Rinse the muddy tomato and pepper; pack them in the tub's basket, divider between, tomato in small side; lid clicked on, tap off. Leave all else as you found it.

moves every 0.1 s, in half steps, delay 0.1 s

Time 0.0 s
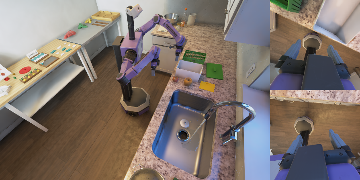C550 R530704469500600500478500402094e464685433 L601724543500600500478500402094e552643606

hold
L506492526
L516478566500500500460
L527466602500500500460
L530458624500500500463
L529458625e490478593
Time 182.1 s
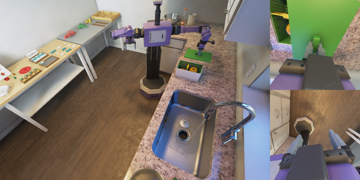C550 R474704570500600500400500497094e422686625 L656711535500600500545500589020e684679610

hold
hold
hold
hold
hold
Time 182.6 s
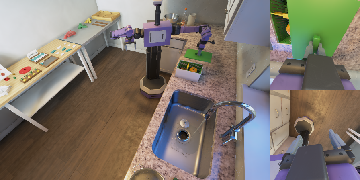C550 R474704570500600500400500497094e422686625 L656711535500600500545500589020e684679610

hold
hold
hold
hold
hold
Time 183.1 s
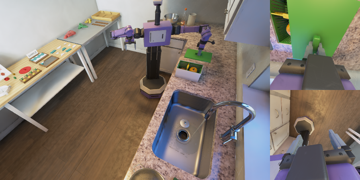C550 R474704570500600500400500497094e422686625 L656711535500600500545500589020e684679610

hold
hold
L474508474497500503500
L448516447
L425524424497500505500
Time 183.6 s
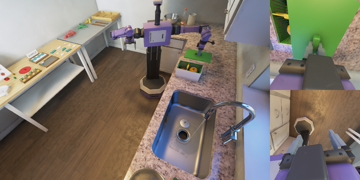C550 R474704570500600500400500497094e422686625 L654712533499600500545501589020e683679610

L418526417497500505500
L420528419495500505500
L428530429495500505500e457508437
L439542447e465516452
L454552463e476526465
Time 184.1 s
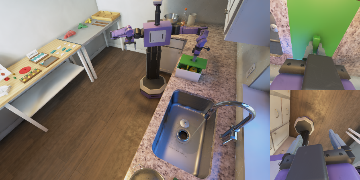C550 R474705570500600500400500497094e422686625 L638718517496600498545504589020e675678595

L470554480
L486546490
L491530496
L490514497
L488502497
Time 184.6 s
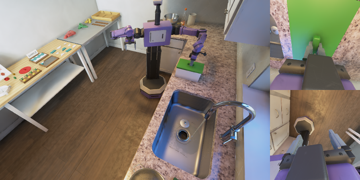C550 R474705570500600500400500497094e422685625 L633727513496600497545505589020e672682590

L486500496
L490504497503500497500
L492506498504500493500
L496506499504500493500
hold
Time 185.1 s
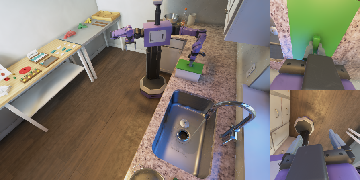C550 R474704570500600500400500497094e422685625 L632729513498600499545502589020e670682588

hold
L498498501
hold
hold
hold
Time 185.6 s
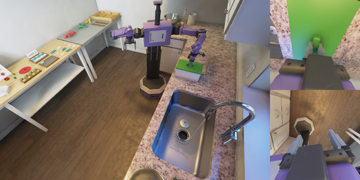C550 R474704570500600500400500497094e422685625 L632729513500600499545501589020e669682588

L498504501
L498510501
L498516501
L498518499
L498522499
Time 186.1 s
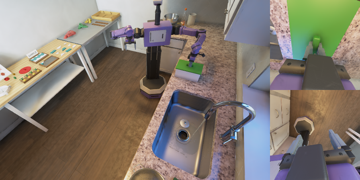C550 R474704570500600500400500497094e422685625 L632730513500600500545500589020e669682587

L498526499
L498528499
hold
hold
hold
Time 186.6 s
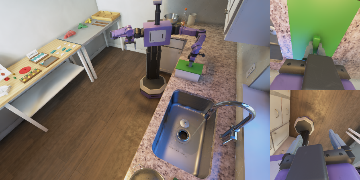C550 R474704570500600500400500497094e422685625 L632730513500600499545501589020e669682587

hold
L498516499
L498504499
L498494499
L498484501
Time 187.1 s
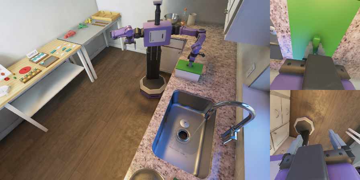C550 R474705570500600500400500497094e422686625 L632730513500600499545501589020e669682587

L498482501
L498482501
hold
hold
hold
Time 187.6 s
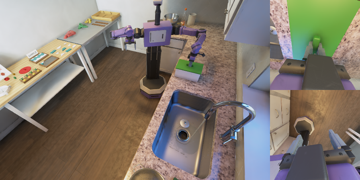C550 R474704570500600500400500497094e422685625 L631729513500600499545501589020e669681588

hold
hold
hold
hold
hold
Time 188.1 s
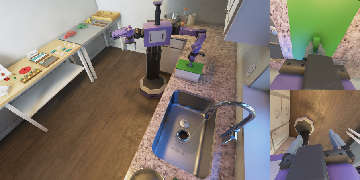C550 R474704569500600500400500497094e422685625 L631729512500600499545501589020e669681588

hold
hold
hold
hold
hold
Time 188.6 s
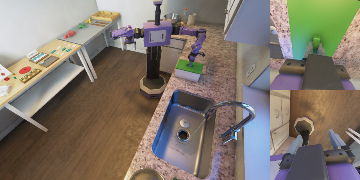C550 R474704569500600500400500497094e422685625 L631729512500600499545501589020e669681588

hold
hold
hold
hold
hold
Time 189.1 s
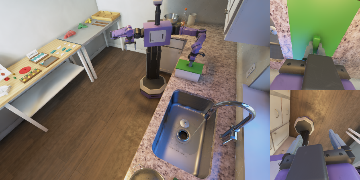C550 R474704569500600500400500497094e422685625 L631729512500600499545501589020e669681588

hold
hold
hold
hold
hold
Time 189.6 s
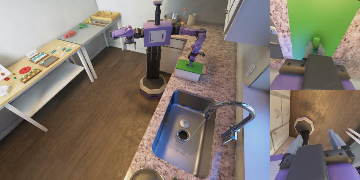C550 R474705569500600500400500497094e422685625 L631729512500600499545501589020e669681588

hold
hold
hold
hold
hold
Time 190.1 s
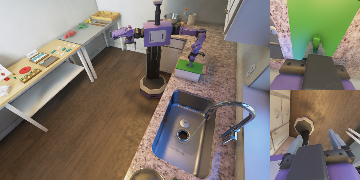C550 R474705569500600500400500497094e422685625 L631729512500600499545501589020e669681588

hold
hold
hold
hold
hold
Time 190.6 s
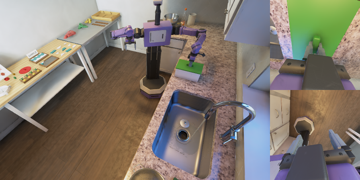C550 R474705569500600500400500497094e422685625 L631729512500600499545501589020e669681588

hold
hold
hold
hold
hold
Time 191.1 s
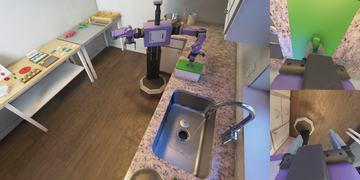C550 R474705569500600500400500497094e422685625 L631729512500600499545501589020e669681588

hold
hold
hold
hold
hold
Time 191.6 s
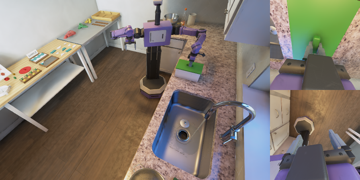C550 R474705569500600500400500497094e422685625 L631729512500600499545501589020e669681588

hold
hold
hold
hold
hold
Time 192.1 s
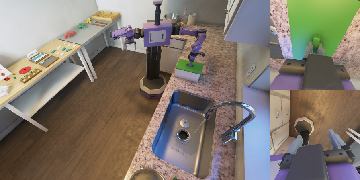C550 R474705569500600500400500497094e422685625 L631729512500600499545501589020e669681588

hold
hold
hold
hold
hold
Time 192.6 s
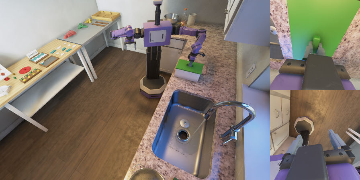C550 R474705569500600500400500497094e422685625 L631729512500600499545501589020e669681588

hold
hold
hold
hold
hold
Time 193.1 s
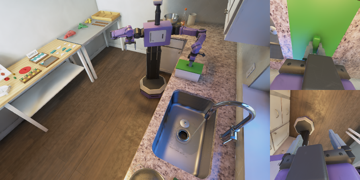C550 R474705569500600500400500497094e422685625 L631729512500600499545501589020e669681588

hold
hold
hold
hold
hold
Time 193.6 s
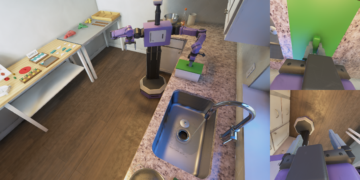C550 R474705569500600500400500497094e422685625 L631729512500600499545501589020e669681588

hold
hold
hold
hold
hold
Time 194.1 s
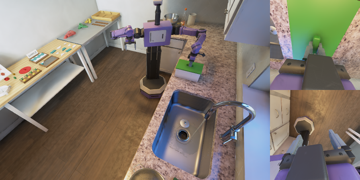C550 R474705569500600500400500497094e422685625 L631729512500600499545501589020e669681588

hold
hold
hold
hold
hold
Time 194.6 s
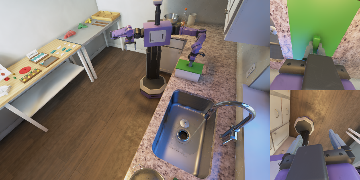C550 R474705569500600500400500497094e422685625 L631729512500600499545501589020e669681588

hold
hold
hold
hold
hold
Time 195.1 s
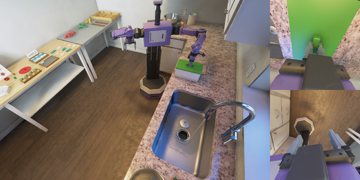C550 R474705569500600500400500497094e422685625 L631729512500600499545501589020e669681588

hold
hold
hold
hold
hold
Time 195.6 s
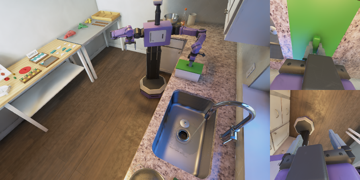C550 R474705569500600500400500497094e422685625 L631729512500600499545501589020e669681588

hold
hold
hold
hold
hold
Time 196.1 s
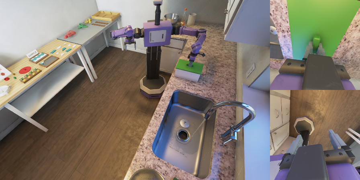C550 R474705569500600500400500497094e422685625 L631729512500600499545501589020e669681588

hold
hold
hold
hold
hold
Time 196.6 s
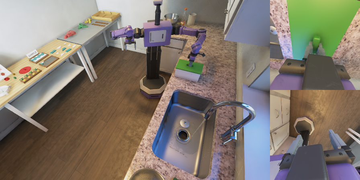C550 R474705569500600500400500497094e422685625 L631729512500600499545501589020e669681588

hold
hold
hold
hold
hold
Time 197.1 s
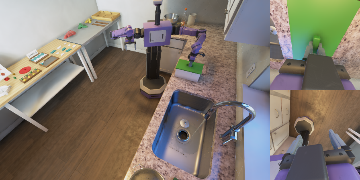C550 R474705569500600500400500497094e422685625 L631729512500600499545501589020e669681588

hold
hold
hold
hold
hold
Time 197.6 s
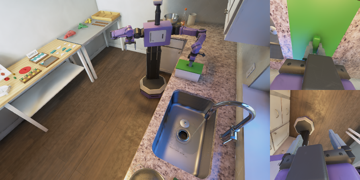C550 R474705569500600500400500497094e422685625 L631729512500600499545501589020e669681588

hold
hold
hold
hold
hold
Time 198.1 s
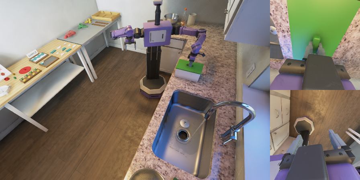C550 R474705569500600500400500497094e422685625 L631729512500600499545501589020e669681588

hold
hold
hold
hold
hold
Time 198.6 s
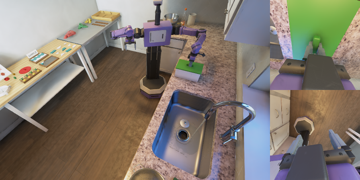C550 R474705569500600500400500497094e422685625 L631729512500600499545501589020e669681588

hold
hold
hold
hold
hold
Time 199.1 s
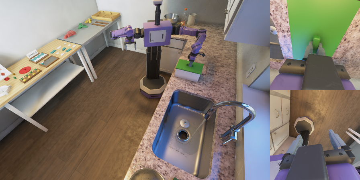C550 R474705569500600500400500497094e422685625 L631729512500600499545501589020e669681588

hold
L499494502
L499500502
L499508502500500500527
hold
